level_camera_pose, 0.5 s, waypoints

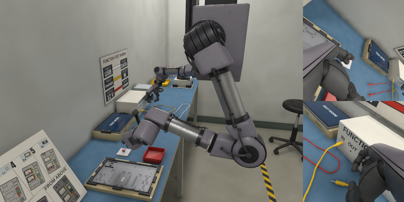R -6 578 1496, 12 96 -26, -98 8 -17, 10, tips 15 29 109, 22 64 110, 5 44 74, -11 40 66, -27 38 60. L -77 455 849, 23 23 95, 82 -57 -6, 96, tips 15 12 123, 26 -105 124, 5 -106 125, -16 -106 122, -40 -102 103. Base. Camera 1440, -1 35 94, 100 3 0
R499645624512596474402508483010t500500500i500500500m500500500r500500500l500500500 L481614462523523595582443494096t500500500i500500500m500500500r500500500l500500500 B500500500

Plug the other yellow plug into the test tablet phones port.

R498661621508596471400508501010
